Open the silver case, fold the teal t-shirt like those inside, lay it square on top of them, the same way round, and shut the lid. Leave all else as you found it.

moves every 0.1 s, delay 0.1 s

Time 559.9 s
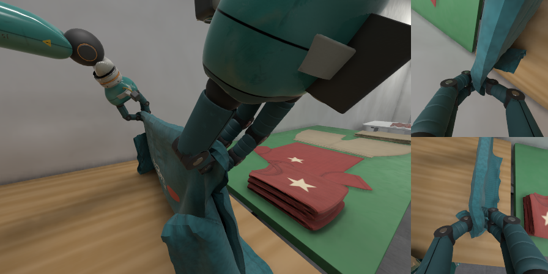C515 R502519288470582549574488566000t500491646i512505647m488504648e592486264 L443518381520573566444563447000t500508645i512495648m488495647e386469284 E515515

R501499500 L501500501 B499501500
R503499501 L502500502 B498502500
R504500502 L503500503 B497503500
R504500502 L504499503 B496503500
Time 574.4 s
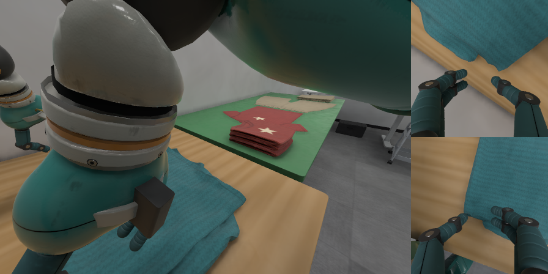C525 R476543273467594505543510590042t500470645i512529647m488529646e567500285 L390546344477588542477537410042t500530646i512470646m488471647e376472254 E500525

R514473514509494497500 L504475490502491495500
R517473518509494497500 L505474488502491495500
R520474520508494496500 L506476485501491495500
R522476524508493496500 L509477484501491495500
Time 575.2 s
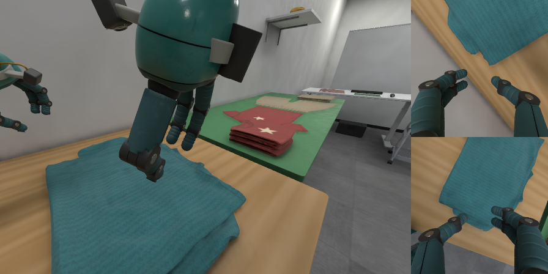C525 R492523292472593522526485595042t500470645i512529647m488529646e582482286 L396527332479589541505542410042t500530646i512470646m488471647e371462244 E500525

R527487532507495497500 L513482480501492496500
R526490531507495497500 L512485481501493496500
R525493529506496497500 L511488481501494496500
R523495526505496498500 L511489483501495497500
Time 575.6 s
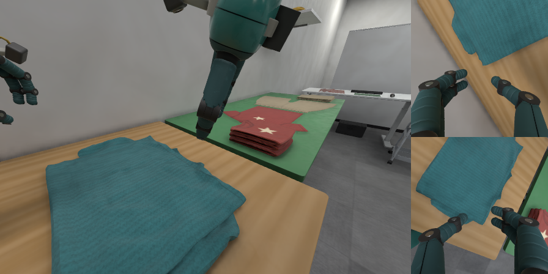C525 R504518307474591531517473595042t500470645i512529647m488529646e592478283 L402519322480589540518544412042t500530646i512470646m488471647e369458239 E500525

R519496522505497498500 L510491486500496497500
R511498513 L505495492
R504500505 L501499497
R500500501500500500500 L500501500500500500500
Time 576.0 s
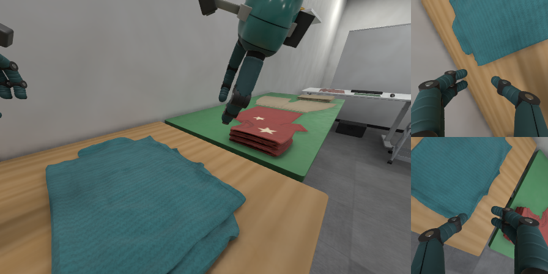C525 R510516313475590534514468594042t500470645i512529647m488529646e597477281 L405517318480590540523543413042t500530646i512470646m488471647e368457238 E500525

hold
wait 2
L500500500
L500499499
R499499499 L500497499
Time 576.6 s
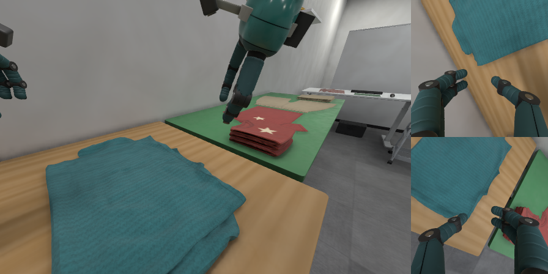C525 R510516313475590534514468594042t500470645i512529647m488529646e597477281 L405517318480590540523543413042t500530646i512470646m488471647e369457238 E500525

R500499498 L500496499
hold
R500500500 L500500500
hold
hold
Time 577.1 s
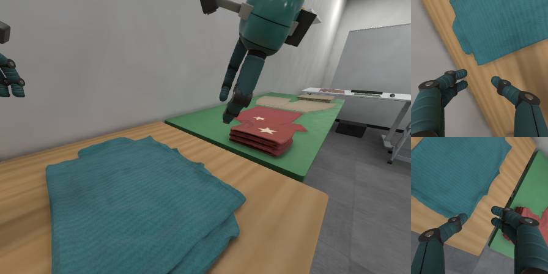C525 R509516313475590534514468594042t500470645i512529647m488529646e597477281 L405516318480590540523544413042t500530646i512470646m488471647e368457237 E500525

E509504
E528512
E546519
E549520
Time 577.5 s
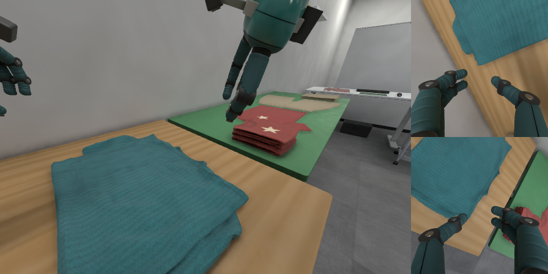C527 R514515312477590536520468593042t500470645i512529647m488529646e599476275 L410515323483590541517544412042t500530646i512470646m488471647e369456245 E503526

E535514
hold
hold
hold
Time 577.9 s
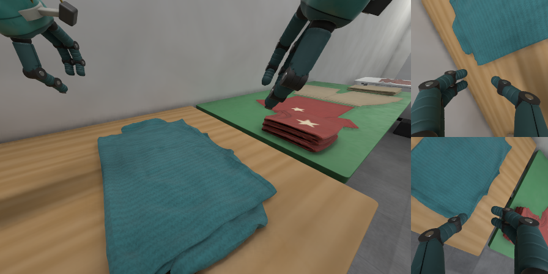C530 R526514309482590539533468589042t500470645i512529647m488529646e605475260 L425514336489590543504544410042t500530646i512470646m488471647e373455264 E512530

hold
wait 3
B500499502
B500496505
B500494508
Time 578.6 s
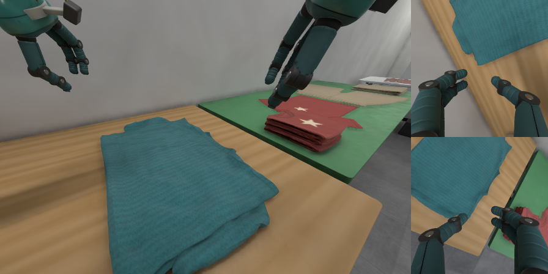C530 R527514309482590539533468589042t500470645i512529647m488529646e606475260 L426514336489590543504544410042t500530646i512470646m488471647e373455265 E512530

B500492511
B500490514
B500488517
B501486520
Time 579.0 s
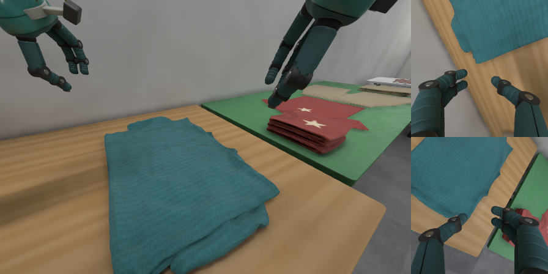C530 R527514309482590539533468589042t500470645i512529647m488529646e606475260 L426514336489590543504544410042t500530646i512470646m488471647e374455264 E512530

B501483523
B500481526
B500480528
B501478531
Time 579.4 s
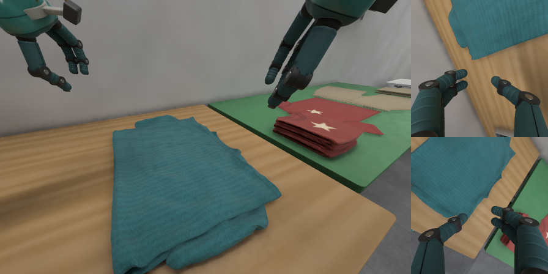C530 R527514309482590539533468589042t500470645i512529647m488529646e606475261 L426514336489590543504544410042t500530646i512470646m488471647e374455263 E512530

B501476534
B501474536
B501473538
B501471541
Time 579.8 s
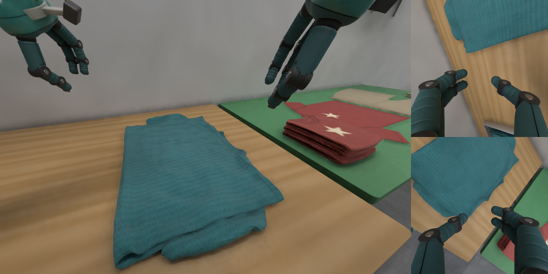C530 R527514309482590539533468589042t500470645i512529647m488529646e606475261 L426514336489590543504544410042t500530646i512470646m488471647e374455263 E512530

B501469543
B501468544
B502467546
B502465548
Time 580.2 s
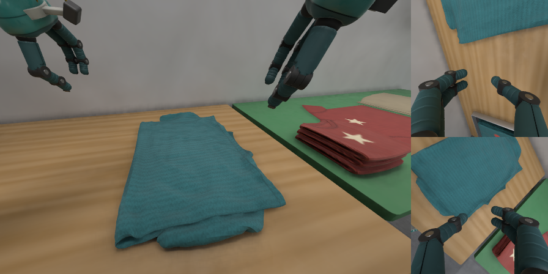C530 R527514309482590539533468589042t500470645i512529647m488529646e605475260 L426514336489590543504544410042t500530646i512470646m488471647e373455265 E512530

B502464550
B502463552
B502463553
B502462554
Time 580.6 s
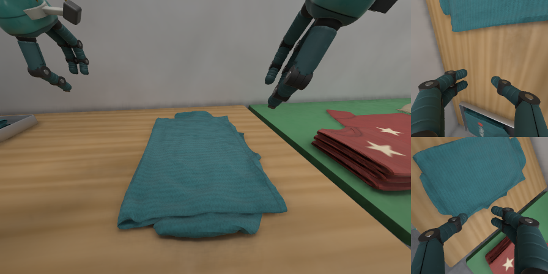C530 R527514309482590539533468589042t500470645i512529647m488529646e605475260 L426514336489590543504544410042t500530646i512470646m488471647e373455265 E512530

B502461554
B502460555
B502459556
B502459557
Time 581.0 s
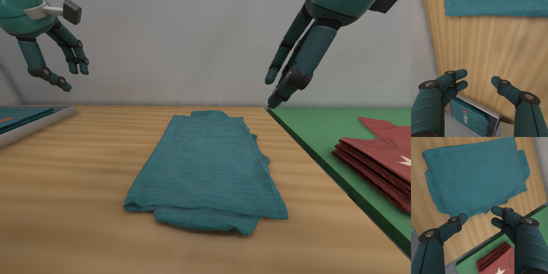C530 R527514309482590539533468589042t500470645i512529647m488529646e606475262 L426514336489590543504544410042t500530646i512470646m488471647e374455262 E512530

B502460557
B502460557
B503459557
B503459557
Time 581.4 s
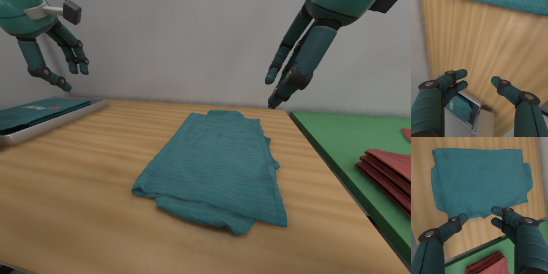C530 R527514309482590539533468589042t500470645i512529647m488529646e606475262 L426514336489590543504544410042t500530646i512470646m488471647e374455262 E512530

B502459557
B502460556
B502461555
B502461555
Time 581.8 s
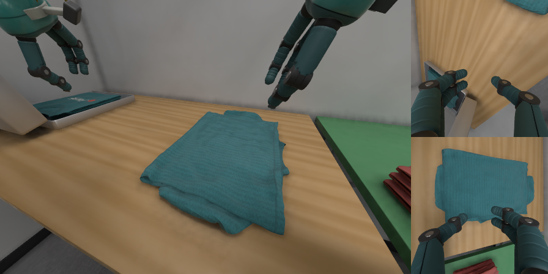C530 R527514309482590539534468589042t500470645i512529647m488529646e606475262 L426514336489590543504544410042t500530646i512470646m488471647e374455262 E512530

B502461554
B502462552
B502463551
B502465550
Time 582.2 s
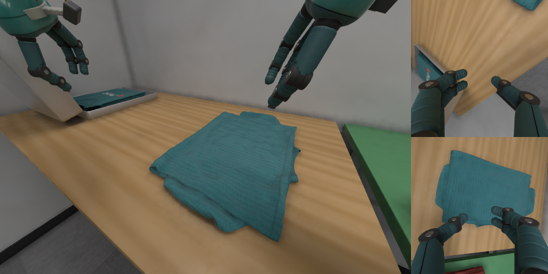C530 R527514309482590539534468589042t500470645i512529647m488529646e605475260 L426514336489590543504544410042t500530646i512470646m488471647e373455265 E512530

B502466548
B501467547
B501468545
B501469543
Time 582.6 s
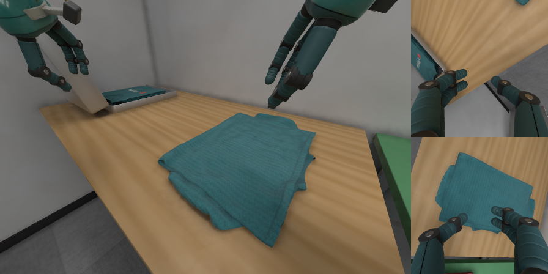C530 R527514309482590539533468589042t500470645i512529647m488529646e606475261 L426514336489590543504544410042t500530646i512470646m488471647e374455262 E512530

B501471540
B501473538
B501475535
B501476533
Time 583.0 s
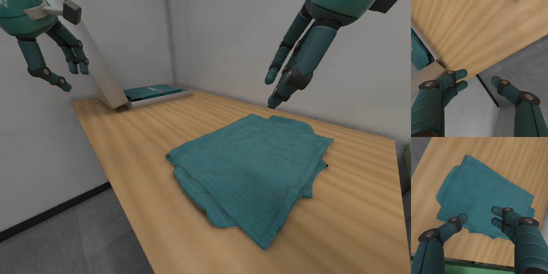C530 R527514309482590539534468589042t500470645i512529647m488529646e606475261 L426514336489590543504544410042t500530646i512470646m488471647e374455263 E512530

B501478531
B501480529
B500482526
B500484522
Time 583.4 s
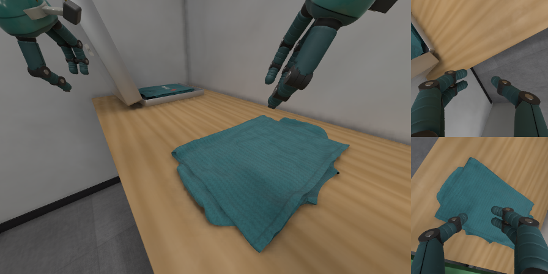C530 R527514309482590539533468589042t500470645i512529647m488529646e606475261 L426514336489590543504544410042t500530646i512470646m488471647e373455264 E512530

B500486519
B500488517
B500490514
B500492511
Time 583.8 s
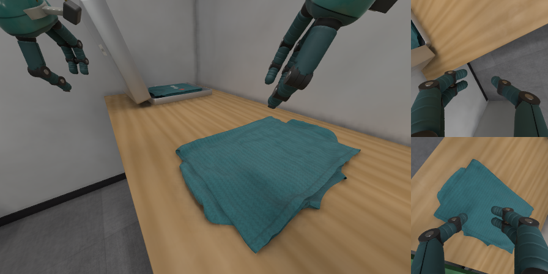C530 R527514309482590539533468589042t500470645i512529647m488529646e605475260 L426514336489590543504544410042t500530646i512470646m488471647e373455265 E512530

B500494508
B500497505
hold
hold
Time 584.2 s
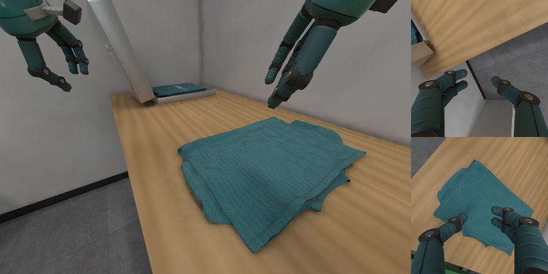C530 R527514309482590539534468589042t500470645i512529647m488529646e605475260 L426514336489590543504544410042t500530646i512470646m488471647e373455265 E512530

hold
hold
hold
E489500
E464500
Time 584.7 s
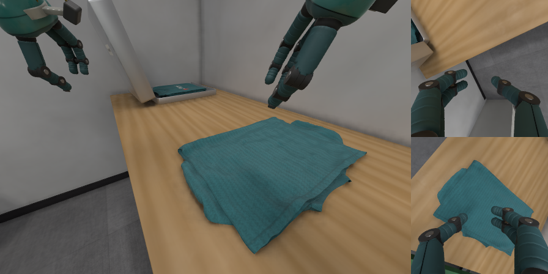C530 R526514309482590539533468589042t500470645i512529647m488529646e605475261 L425514335489590543505544410042t500530646i512470646m488471647e373455264 E512530

E433500
E410500
E408500
E429500
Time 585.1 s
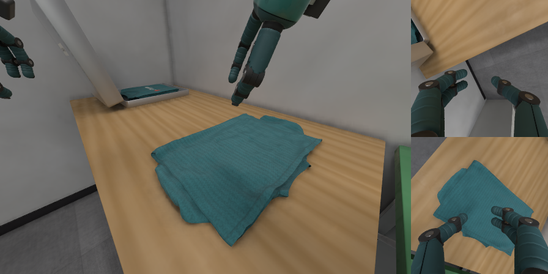C530 R504514313472590533508468595042t500470645i512529647m488529646e593475287 L399514311478590538528544415042t500530646i512470646m488471647e368455229 E496530

hold
hold
hold
hold
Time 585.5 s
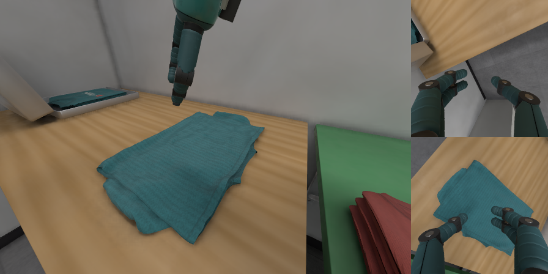C530 R488514312467590527490468594042t500470645i512529647m488529646e580475304 L385514291471590533544544421042t500530646i512470646m488471647e371455204 E485530

hold
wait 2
R505500505501498498500t500503500i500498500m500498500 L508500502500500499500t500497499i500501500m500502500
R511500511501496496500t500512497i500491498m500491498 L517500505500500498500t500488497i500509499m500509498
R515500515502495495500t500504499i500496499m500497499 L524500506500500497500t500497500i500502500m500502500
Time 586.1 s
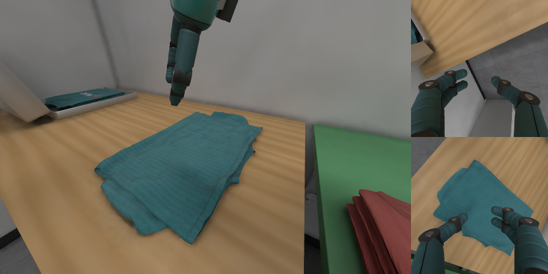C530 R489514314468591527487468594039t500471645i512528647m488528646e581474304 L387514291472590533545543422040t500528645i512471646m488472646e371455206 E485530

R516500516502494494500t500513497i500489498m500490498 L526500507499500497500t500488497i500510498m500510498
R518501517502494493500t500496501i500503501m500502501 L528501507499501497500t500504502i500499501m500498501
R519502518502493493500 L529502507500501497500t500505501
R519503519503493493500t500492502 L531502507500500496500
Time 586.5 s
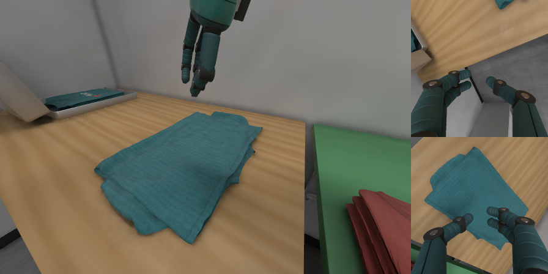C530 R496514321474593527476467591026t500478644i512522646m488522645e586473303 L399514294476591533546541421028t500522644i512477646m488477646e372457213 E485530

R520504520503493492500 L533502507500500496500
R521505521503492491500i500501500 L535503506499501496500
R522505522503491491500 L536504506499501495500
R523505523503491491500 L536505505499500495500e509503523
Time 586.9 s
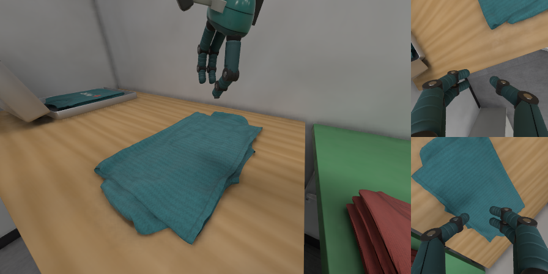C530 R505516330481594528462466586036t500473645i512526646m488525646e589471301 L413516297481593532548537420036t500527645i512474647m488474647e375459223 E485530

R524506523503491491500 L537506504500500495500e510503522
R524507524503491490500 L538506503500501495500
R524508524504491490500 L538505502499501495500
R524510524504491490500 L537508500499501495500
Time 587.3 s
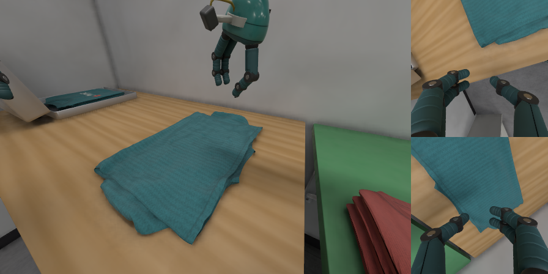C530 R515519340490595531446469578036t500473645i512526646m488525646e592470300 L429518299488594532550533420036t500527645i512474647m488474647e380461233 E485530

R524509524504490490500 L537508498499500495500
R524509524503490490500 L537508496499500494500
R524509524503490490500 L536507494500501494500
R523510524502490492500 L535509493499500495500
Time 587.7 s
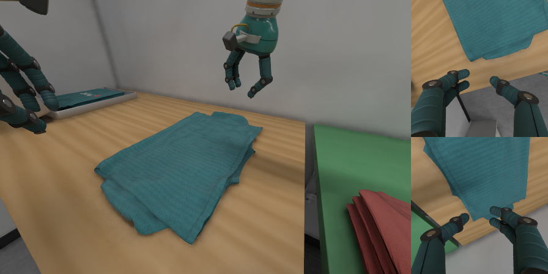C530 R525523351499594535431474567036t500473645i512526646m488525646e594471300 L446521298496595531552528419036t500527645i512474647m488474647e385465241 E485530

R523511524501489494500 L535510492498498496500
R524512524500488496500 L534512491498498497500
R523513523499488497500e507501497 L534513490498498497500
R522514522499488497500 L533516490498498497500
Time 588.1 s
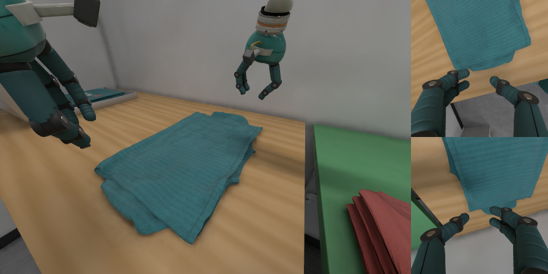C530 R535528362500593536419479554036t500473645i512526646m488525646e597472298 L460526294500596528555524420036t500527645i512474647m488474647e392469250 E485530

R521515522499488497500 L531517491498498497500e519510517
R521517521499488497500 L530518491498498497500
R519517520499489498500 L530517491498498497500
R518517519499490498500 L529519490498498497500
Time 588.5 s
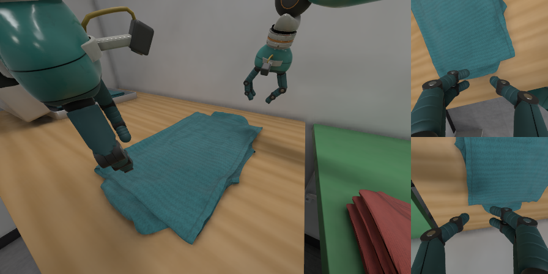C530 R545536373497594534409484538036t500473645i512526646m488525646e597475298 L476534289504597525559518421036t500527645i512474647m488474647e401475257 E485530

R517516518499490498500 L527518491498498497500
R516516517499490497500 L525518491498498497500
R516516516499491497500 L524517491499499497500
R514515515499491498500 L522516492499499497500
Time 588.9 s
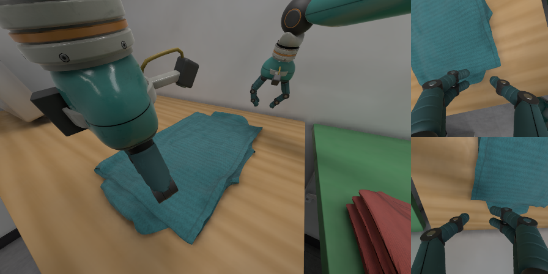C530 R552543380496595532404487525036t500473645i512526646m488525646e594479299 L487542286507597523561514422036t500527645i512474647m488474647e409481262 E485530

R513514513499492499500 L520516492499498498500
R511512512499493499500 L517514493499499498500
R509510510499494498500 L515512494499499498500
R505506506 L509507496
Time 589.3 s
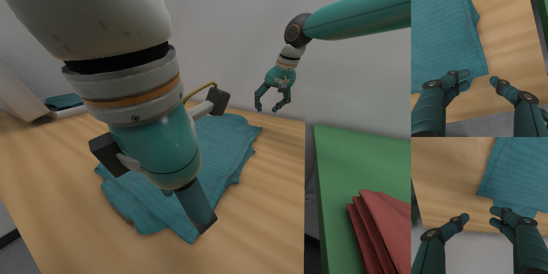C530 R556548386494595530402490514036t500473645i512526646m488525646e590482300 L495548283509597521563511423036t500527645i512474647m488474647e414487264 E485530

hold
hold
hold
hold
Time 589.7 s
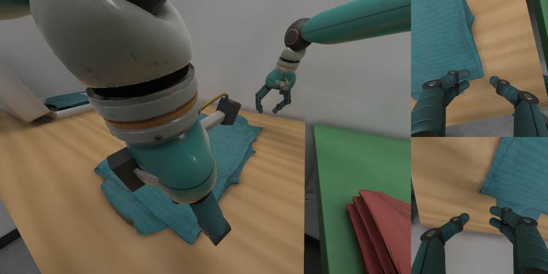C530 R557548386495595530401490514036t500473645i512526646m488525646e589482301 L495548282510597521564510424036t500527645i512474647m488474647e415488264 E485530

hold
hold
R500499500 L499499500
hold
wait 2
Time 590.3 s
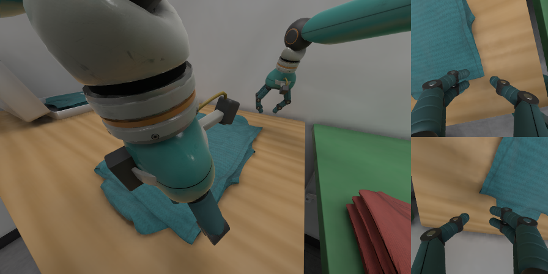C530 R557548386495595530401490514036t500473645i512526646m488525646e590482301 L495548282510597521564510424036t500527645i512474647m488474647e415487264 E485530

R499504500500501499500 L501504500499500500500
R498508499 L501509499498499500500
R498512497500502498500 L501513499497499500500
R498514497500503497500 L502514499496499500500
R497515496499503497500 L502515498496499500500
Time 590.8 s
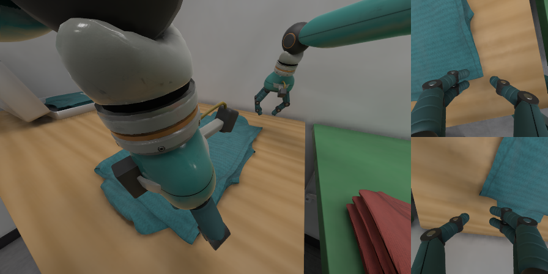C530 R556553385498595530402493517036t500473645i512526646m488525646e588484301 L496553282509598517565507424036t500527645i512474647m488474647e416490264 E485530

R498516496499503497500 L502516498496498499500
R498515497499504497500 L502516498496498499500
R498514497500503497500 L501515498496498500500
R498512497500502497500 L501513499497499500500
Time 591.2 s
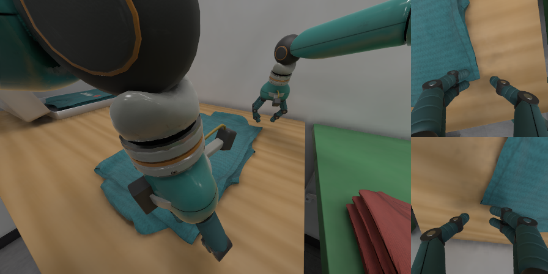C530 R556558384503596529402497521036t500473645i512526646m488525646e585487301 L497559281510599512566503425036t500527645i512474647m488474647e417494263 E485530

R499511498500502497500 L502511499497499499500
R499506499 L501506499
hold
hold
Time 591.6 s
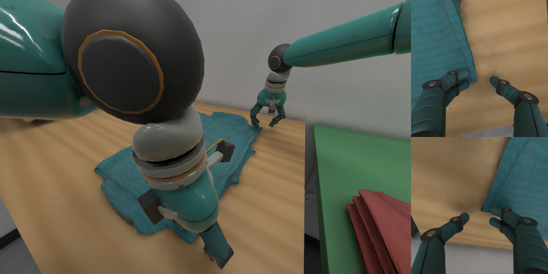C530 R555562383507595529403500523036t500473645i512526646m488525646e583488301 L497562281511599509568500426036t500527645i512474647m488474647e417496262 E485530

L500500500
hold
R500501500 L500501500
L500502500
R500502500
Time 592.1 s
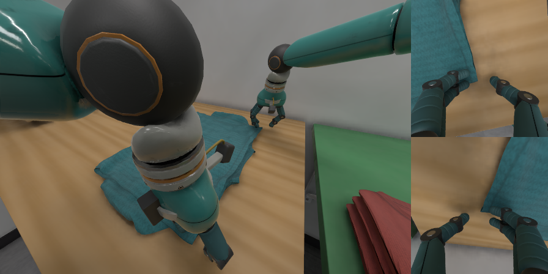C530 R555562383507595529403500523036t500473645i512526646m488525646e583489301 L497563281510599509568500426036t500527645i512474647m488474647e417497262 E485530

R500502500 L500501500
R500502500 L500501500
R500502500 L500502500
R500502500 L500502500
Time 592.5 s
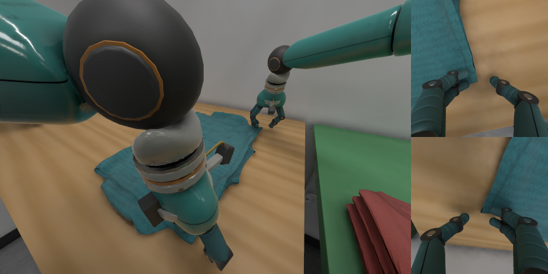C530 R555563383507595529403500523036t500473645i512526646m488525646e583489301 L497563281510599509567500426036t500527645i512474647m488474647e417497262 E485530

R501502500 L500502500
R503502499 L502502499
R504502497 L504502498
R505502497 L506501497
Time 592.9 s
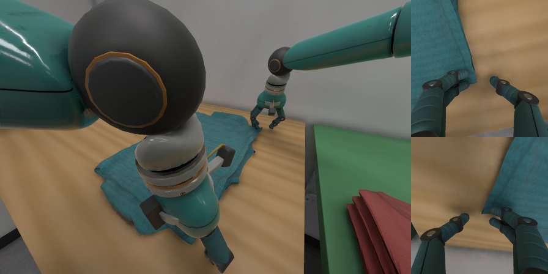C530 R556564382507595529403500523036t500473645i512526646m488525646e584489301 L498564280510599509567500426036t500527645i512474647m488474647e418498262 E485530

R505502497 L506501497
R506502497 L505501497
R506502497 L505502497
R506502497i500499500 L506502497
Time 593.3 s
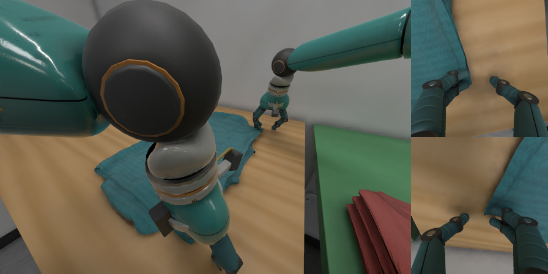C530 R558565381507595529403500523036t500473645i512527646m488525646e587490300 L501565279510599509567500426036t500527645i512474647m488474647e420498263 E485530

R506502496 L506502497
R506502496i500498500 L505501497
R506502497 L505502497
R506502497i500497500 L506502497
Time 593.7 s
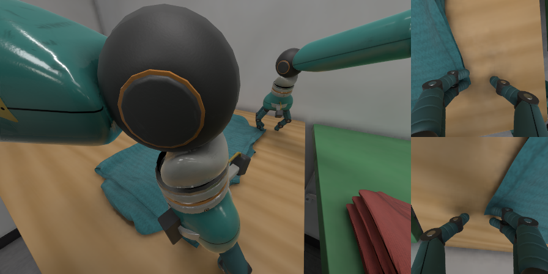C530 R560565380507595529403500523036t500473645i512527646m488525646e590489299 L502565278510599509567500426037t500527645i512474647m488473646e422499264 E485530

R506502497 L506501497m500501500
R505502498
hold
Lm500502500
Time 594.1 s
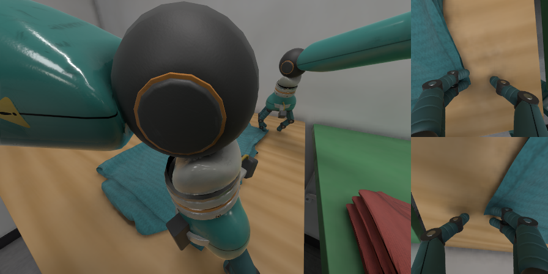C530 R562565379506595529403499523036t500473645i512527646m488525646e592489299 L504565277510599509568500426037t500527645i512474647m488473646e424499264 E485530

Ri500497500
hold
R501500500t500497500i500501500m500504500 L501499500t500503500i500497499m500498500
R501497500 L501495499i500497500
R500493500 L500492500
R499491500500500500500i500501500 L500490501
